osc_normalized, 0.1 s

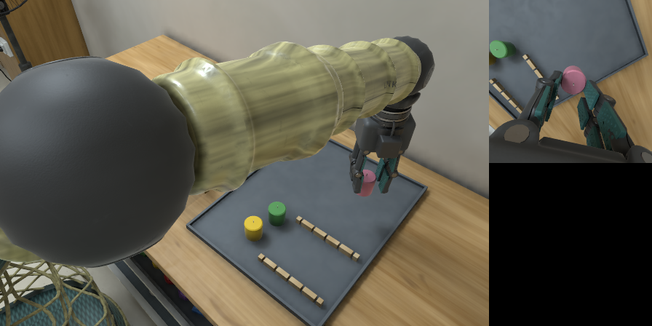R 776 -499 151, 0 0 -100, 80 -60 0, 36. Base. Camera 307 -778 675, 40 60 -69, 81 -58 -3

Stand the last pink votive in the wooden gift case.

[-0.013, 0.139, 0.039, 0.000, 0.000, 0.000, 1.00, 0.000, 0.000, 0.000]
